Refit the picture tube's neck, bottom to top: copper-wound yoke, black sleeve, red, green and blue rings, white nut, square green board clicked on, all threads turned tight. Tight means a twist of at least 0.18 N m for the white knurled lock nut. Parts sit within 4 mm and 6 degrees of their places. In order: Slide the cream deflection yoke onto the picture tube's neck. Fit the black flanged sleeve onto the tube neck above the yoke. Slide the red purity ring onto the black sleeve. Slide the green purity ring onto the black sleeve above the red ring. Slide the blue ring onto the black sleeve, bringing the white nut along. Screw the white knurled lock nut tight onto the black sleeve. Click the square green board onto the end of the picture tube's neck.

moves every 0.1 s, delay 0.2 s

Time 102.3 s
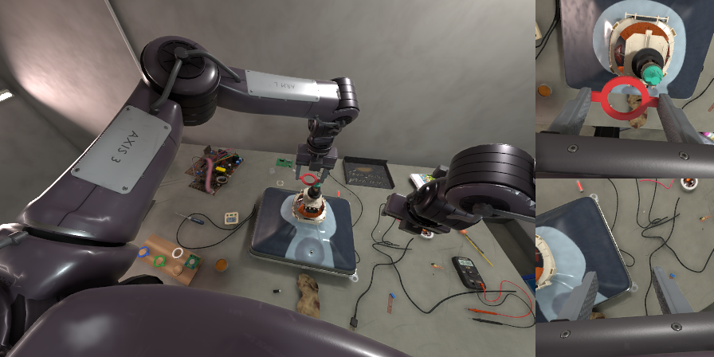C550 R590611313529589535586493449058e624527246 L538615352500600500598500482071e470526322 E515550

L505506501
L499504500
hold
hold
hold
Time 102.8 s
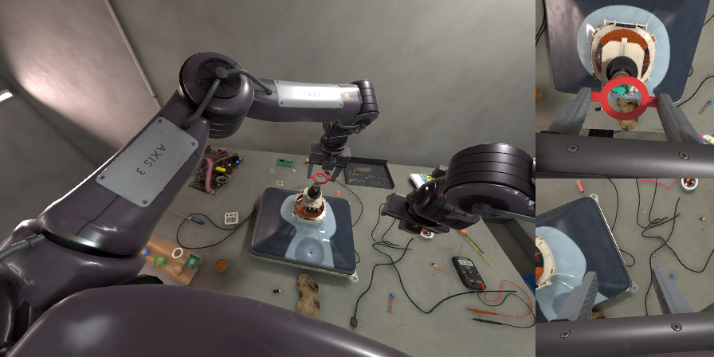C550 R590611313529589535586492449058e624527246 L546617354500600500598500482071e481529318 E515550

hold
R499499499
L496499498
hold
hold
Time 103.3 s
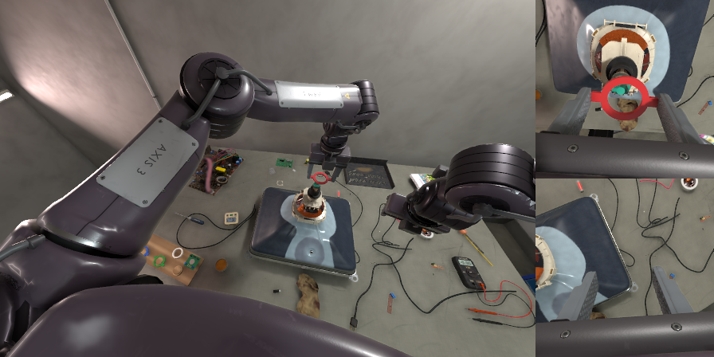C550 R590611313529589535586493449058e624527246 L546617354500600500598500482071e481530318 E515550

L498500498
hold
hold
L498503499
L497507500
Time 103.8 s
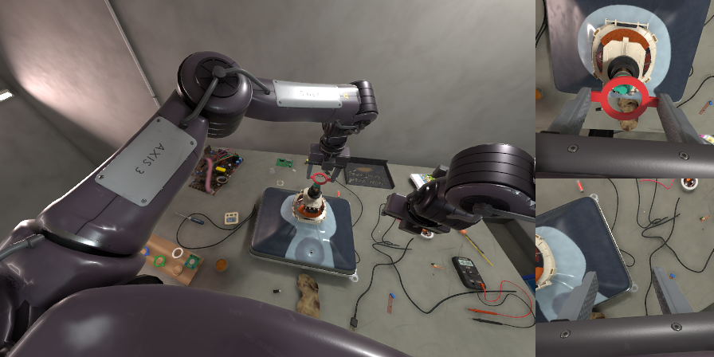C550 R590611313529589535586493449058e624527246 L545617353500600500598500482071e481529318 E515550

L497513500
L497519500
L497521499
L498519499
L499515499
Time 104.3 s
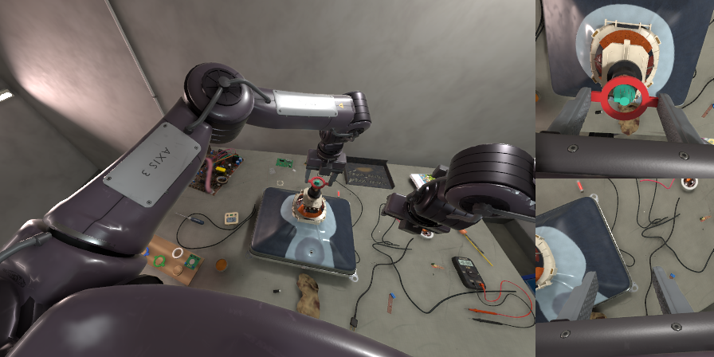C550 R590611313529589535586493449058e624527246 L545624354500600500598500482071e481533319 E515550

L498510499
L498505498
hold
hold
L498499499
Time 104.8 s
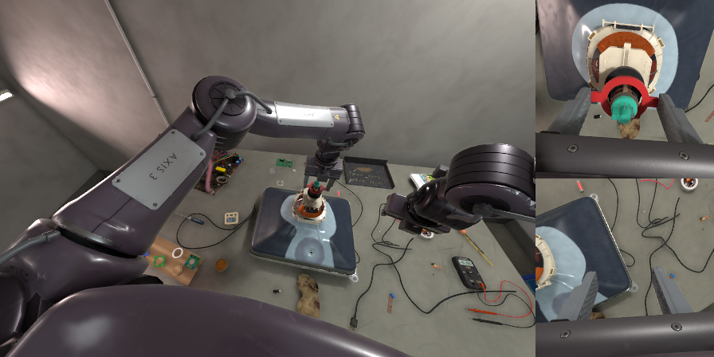C550 R590611313529589535586493449058e624527246 L545631354500600500598500482071e481537319 E515550

L498500499
L498502499
L498504499
L498507499
L498509499
L498509499
L498508499
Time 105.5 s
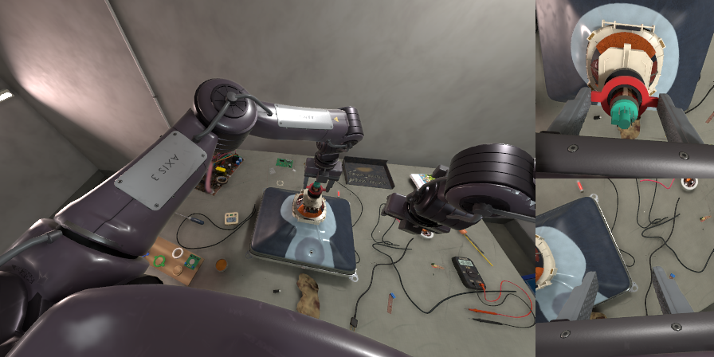C550 R590611313529589535586493449058e624527246 L545633354500600500598500481071e482539319 E515550

L498507498
L498506498
hold
hold
L498500499500500500514
